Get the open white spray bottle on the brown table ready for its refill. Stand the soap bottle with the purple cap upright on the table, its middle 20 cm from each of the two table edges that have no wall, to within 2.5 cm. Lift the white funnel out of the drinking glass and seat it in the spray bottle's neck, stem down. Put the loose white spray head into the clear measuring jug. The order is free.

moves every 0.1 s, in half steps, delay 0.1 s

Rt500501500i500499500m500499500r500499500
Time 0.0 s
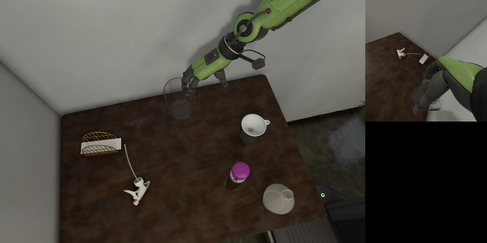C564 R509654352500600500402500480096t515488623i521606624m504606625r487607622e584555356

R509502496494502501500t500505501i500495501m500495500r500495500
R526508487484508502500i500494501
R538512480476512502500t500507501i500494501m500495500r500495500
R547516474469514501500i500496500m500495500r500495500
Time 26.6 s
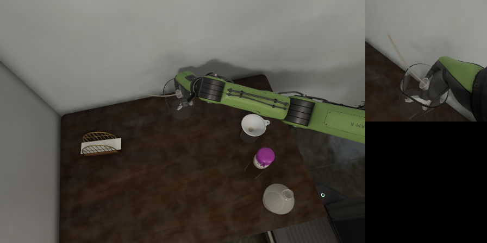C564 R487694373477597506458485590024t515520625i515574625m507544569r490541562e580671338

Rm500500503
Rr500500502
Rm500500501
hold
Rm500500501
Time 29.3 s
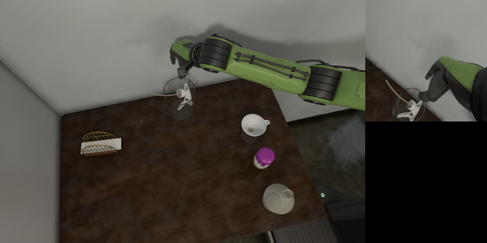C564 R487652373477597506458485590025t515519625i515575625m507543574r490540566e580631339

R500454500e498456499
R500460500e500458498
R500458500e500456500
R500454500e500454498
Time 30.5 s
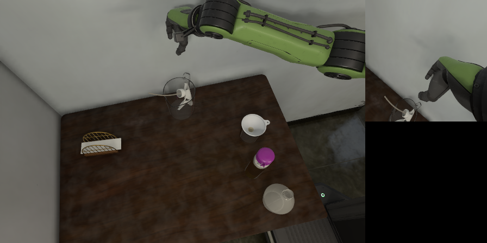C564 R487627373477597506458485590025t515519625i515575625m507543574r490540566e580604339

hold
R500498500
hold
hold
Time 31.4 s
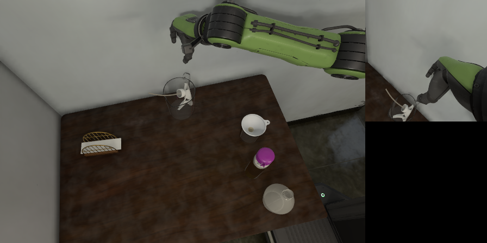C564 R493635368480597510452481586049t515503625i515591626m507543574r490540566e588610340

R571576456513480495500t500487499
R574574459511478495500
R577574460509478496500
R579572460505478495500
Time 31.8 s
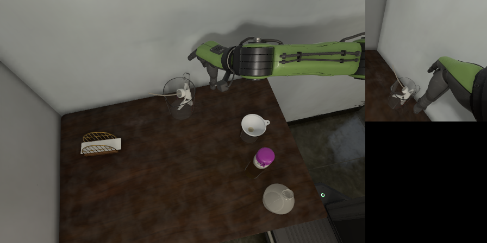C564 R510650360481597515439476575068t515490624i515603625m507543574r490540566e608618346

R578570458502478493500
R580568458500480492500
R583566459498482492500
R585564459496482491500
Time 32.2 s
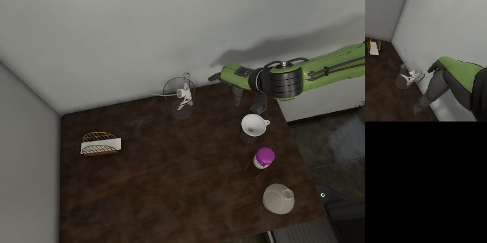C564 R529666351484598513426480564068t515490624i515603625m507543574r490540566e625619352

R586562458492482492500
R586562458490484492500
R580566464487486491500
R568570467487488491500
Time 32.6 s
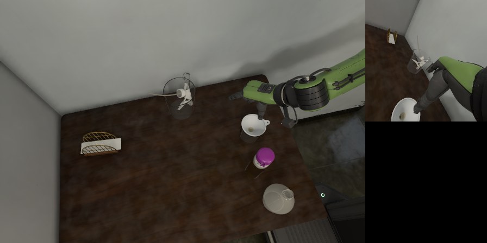C564 R547679343489599504418489556068t515490624i515603625m507543574r490540566e639617355

R548568476490492492500
R527560485492496494500
R511538493
hold
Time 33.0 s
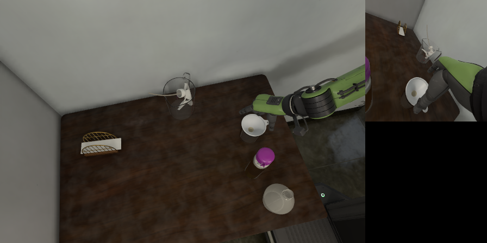C564 R552689340493600500416494554068t515490624i515603625m507543574r490540566e644621350

hold
hold
R500512500500500500500
R498524500498500499500
R498526500
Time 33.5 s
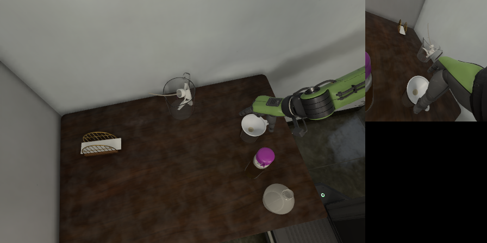C564 R552692341493600499416495554068t515490624i515603625m507543574r490540566e644622349

R498522500
R500522500500500498500
R500518500
R500510500
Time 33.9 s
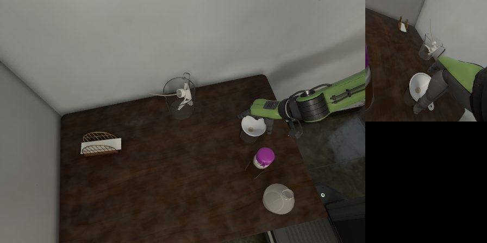C564 R552696340494600498416496554068t515490624i515603625m507543574r490540566e644625346

R500504500500500500500
hold
Rt500506501i500494501
hold
Rt500505500i500494500
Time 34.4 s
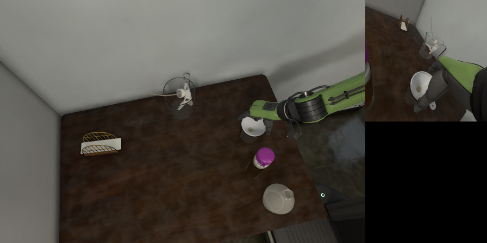C564 R552697340494600498416497554060t515495625i515598626m507543574r490540566e644625346

Rt500503500i500496500
Rt500503500i500495500
Ri500497501
Rt500503501m500500498r500500498
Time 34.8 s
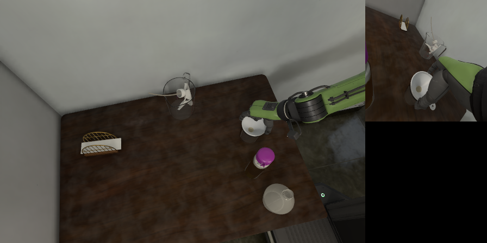C564 R552697340494600498416496554057t515497624i515595625m507543574r490540566e644625346

Rt500505501i500496501m500500497r500500497
Rm500500497
Rm500500497r500501498
hold
R500496500
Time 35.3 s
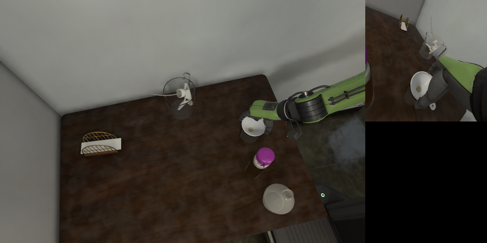C564 R552697341494600498416496554056t515498625i515595626m507544570r490541562e644625346

R500476500500500502500
R500450498503500503500
R502426493507500502500
R506412484509498502500
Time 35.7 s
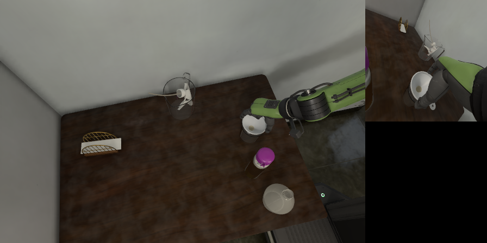C564 R552687340493600500416494554056t515498625i515595626m507543569r490541562e644620351

R513410460512492497500
R523416437515486492500
R530424421514482488500
R532430414509478487500
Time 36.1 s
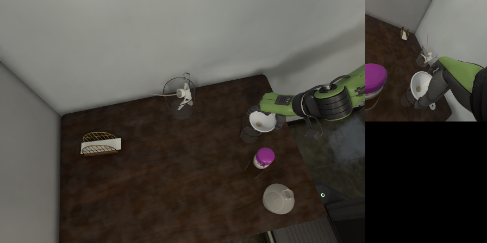C564 R555671332495600508412492547056t515498625i515595626m507543569r490541562e644618353

R533438409505476488500
R532448405501472489500
R526466399496470491500
R519484392490468492500
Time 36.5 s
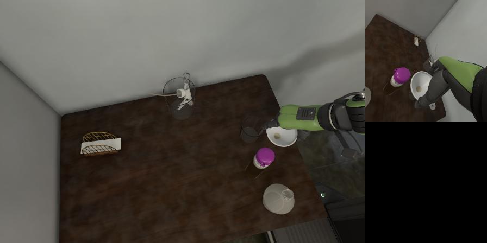C564 R563658310501600510404499527056t515498625i515595626m507543569r490541562e645629340

R512494390488466493500
R508500391488466495500
R506504398487466497500
R507510410490468500500
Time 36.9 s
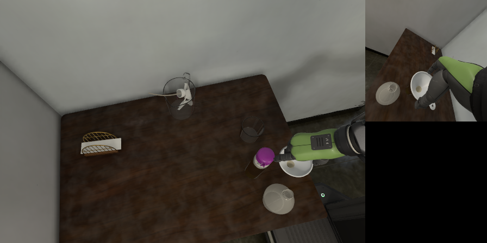C564 R565657290504600503400504505056t515498625i515595626m507543569r490541562e648641314

R507520438493476504500
R506526468494488508500
R505520486
R503508497499498502500
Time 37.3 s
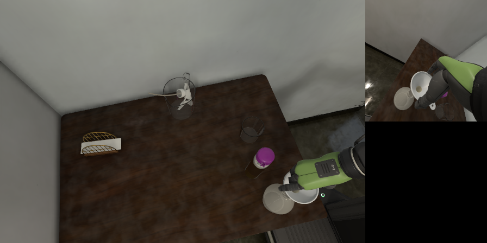C564 R566661279501600498400500491056t515498625i515595626m507543569r490541562e654642304

hold
R500500498
R500500498
hold
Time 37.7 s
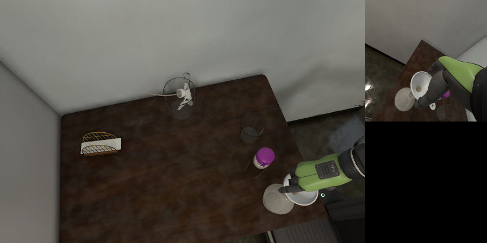C564 R566662279500600498400500490056t515498625i515595626m507543569r490541562e655642304

R500504500
R502514500502496501500
R503522497502494501500
R503524497
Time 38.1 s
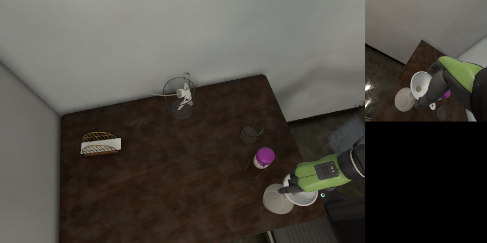C564 R566664279499600499401499488056t515498625i515595626m507543569r490541562e656641303

R502524500500498500500
R500524500
R498520500
R500516500
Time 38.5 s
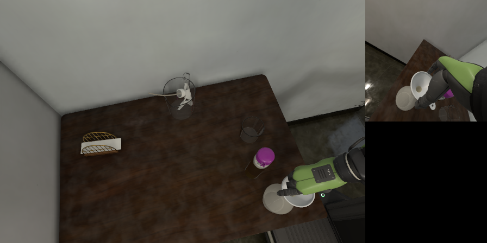C564 R566669279499600499401499487056t515498625i515595626m507543569r490541562e658641303

R500514500
R500512500500498502500t499503500r500500499
R500508500
R500504500500500500500
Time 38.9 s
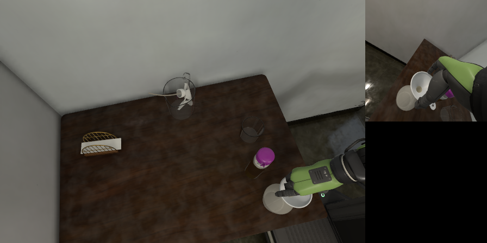C564 R567672279499600500401499486056t515497625i515594626m507543569r490541561e659640303

hold
R500500500
hold
Rt500502500i500498500
R500502500t500499500i500499500
Rt500498500i500502500
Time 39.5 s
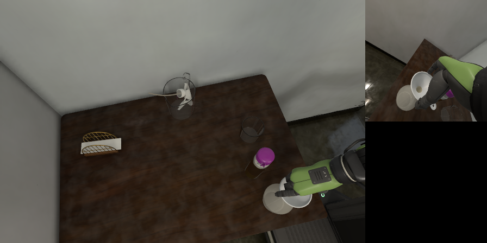C564 R567672279499600499401499487057t515497624i515595626m507543569r490541561e659640303

Rt500497500i500503500
Rt500497500i500504500
Rt500495499i500506499m500500501r500500501
Rm500500503r500499503
Ri500503499m500500504r500499504
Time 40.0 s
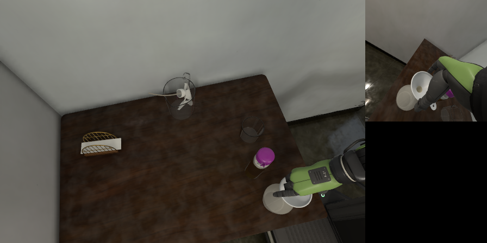C564 R567672279499600499401499487066t514492624i515601625m507543570r490541562e659640303

hold
Rt501499500r500500502
hold
Ri500501500
Rm500500501
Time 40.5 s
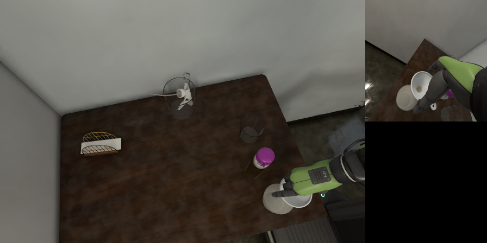C564 R567672279499600499401499487069t515489623i515604624m507543574r490540566e659640303

hold
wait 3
R500498500
R500482498
R498456499
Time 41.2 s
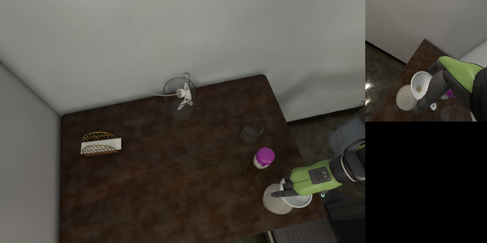C564 R566671279499600499401499487070t515489623i515604624m507543574r490540566e659640303

R489434497501500498500
R478424495502500493500
R471422493504500491500
R469424493504500491500
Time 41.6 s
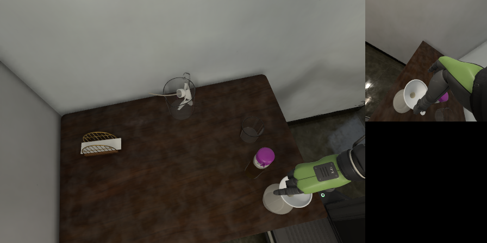C564 R563655278502600501401502487070t515489623i515604624m507543574r490540566e646643300

R472432495502500491500
R476442496502502493500
R485462498
R494482499501500498500
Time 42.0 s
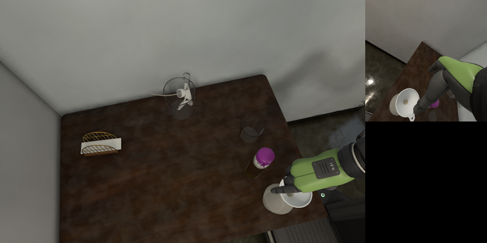C564 R558644277507600503401507488070t515489623i515604624m507543574r490540566e628644296

hold
hold
hold
hold
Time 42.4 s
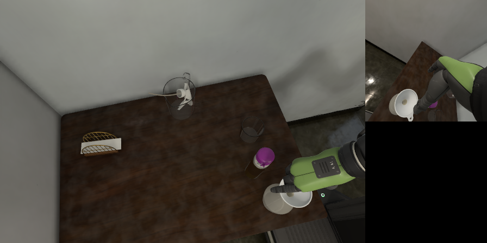C564 R558643277507600503401508487070t515489623i515604624m507543574r490540566e627644296

hold
hold
hold
hold
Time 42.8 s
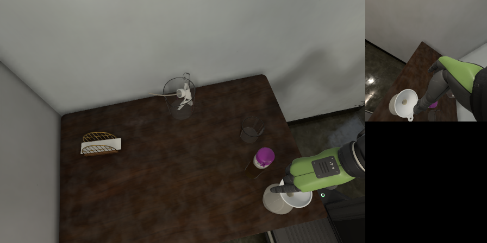C564 R558643277507600503401508487070t515489623i515604624m507543574r490540566e627644296

hold
hold
hold
hold
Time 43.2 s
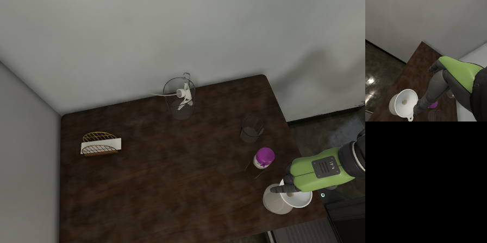C564 R558643277507600503401508487070t515489623i515604624m507543574r490540566e627644296

done
